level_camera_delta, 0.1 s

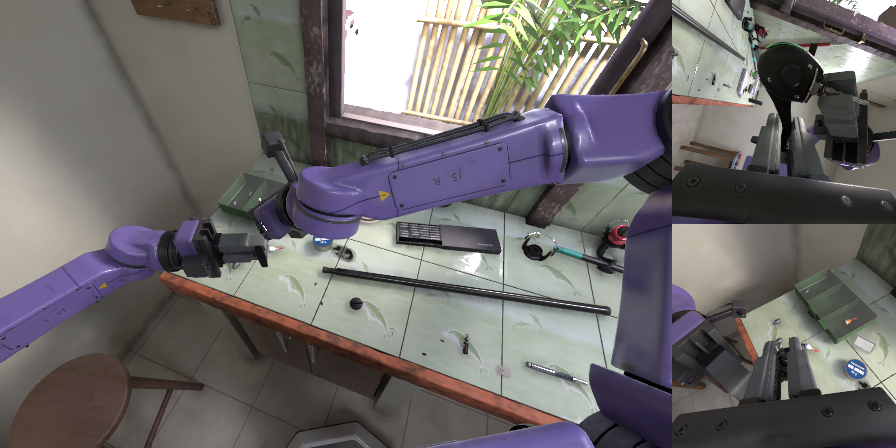R -125 382 345, -57 64 51, 66 -1 75, 14. L -128 418 294, 100 1 6, 0 -99 13, 14. Base. Head -9 50. Camera 658, 0 77 64, 100 0 0

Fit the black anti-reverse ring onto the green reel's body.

R500505500499500499495 L500500500500500500486 B500500500
